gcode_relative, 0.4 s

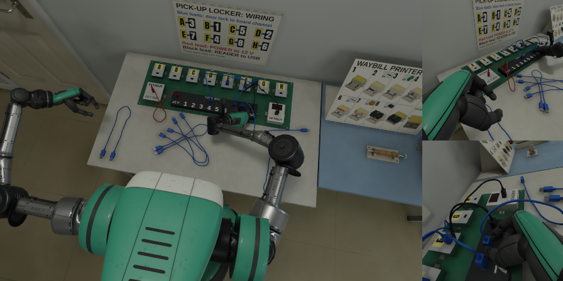R 621 -141 42, 79 -1 -61, -5 -100 -5, 1, tips 15 37 124, 16 61 126, 7 45 62, -10 43 56, -22 42 51. L 421 431 216, -19 -58 -80, -92 38 -6, 9, tips 15 -29 124, 15 -64 126, 7 -43 74, -10 -40 66, -21 -39 59. Base. Camera 98 -89 1061, 31 6 -95, 17 -98 0

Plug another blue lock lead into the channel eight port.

T1 G91 G1 X0.6 Y-5.0 Z14.2 A0.0 B0.0 C0.0 S0.0
T2 G91 G1 X0.0 Y0.0 Z0.0 A0.0 B0.0 C0.0 S9.4
